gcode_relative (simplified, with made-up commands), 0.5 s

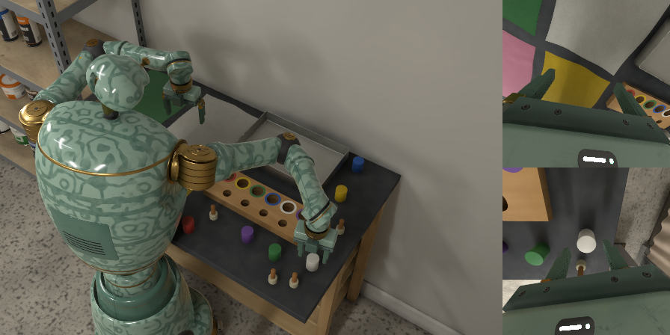R 100 -578 66, 0 -1 -100, 1 -100 1, 60. L 410 -39 160, 0 0 -100, 0 -100 0, 110. Base. Camera -770 -722 1413, 62 24 -75, 36 -93 0

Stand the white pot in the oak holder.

T1 G91 G1 X-0.7 Y0.3 Z-15.7 A0.2 B-0.5 C0.0 S56.0
